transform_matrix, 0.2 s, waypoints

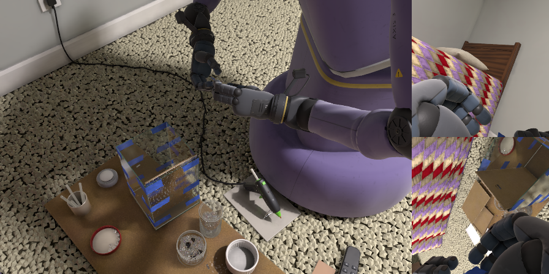R 426 129 438, -50 85 17, 36 38 -85, 18, tips 17 24 106, 26 58 107, 7 58 107. L 404 172 443, 61 -74 -27, -78 -51 -36, 26, tips 17 -20 105, 26 -61 107, 7 -61 107. Camera 457 747 942, -1 -65 -76, -100 2 0
right matrix: 0.787 0.357 -0.504 0.426 0.370 0.381 0.847 0.129 0.494 -0.853 0.168 0.438; gripper: 0.018; thumb: 0.017 0.024 0.106; index: 0.026 0.058 0.107; middle: 0.007 0.058 0.107
left matrix: -0.132 -0.779 0.613 0.404 -0.432 -0.511 -0.743 0.172 0.892 -0.363 -0.269 0.443; gripper: 0.026; thumb: 0.017 -0.020 0.105; index: 0.026 -0.061 0.107; middle: 0.007 -0.061 0.107

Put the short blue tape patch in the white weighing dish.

right matrix: 0.788 0.354 -0.504 0.426 0.367 0.388 0.846 0.128 0.495 -0.851 0.176 0.440; gripper: 0.025; thumb: 0.017 0.020 0.106; index: 0.026 0.061 0.107; middle: 0.007 0.064 0.107
left matrix: 0.012 -0.801 0.599 0.404 -0.364 -0.561 -0.743 0.171 0.931 -0.210 -0.298 0.444; gripper: 0.021; thumb: 0.017 -0.022 0.106; index: 0.026 -0.058 0.107; middle: 0.007 -0.058 0.107
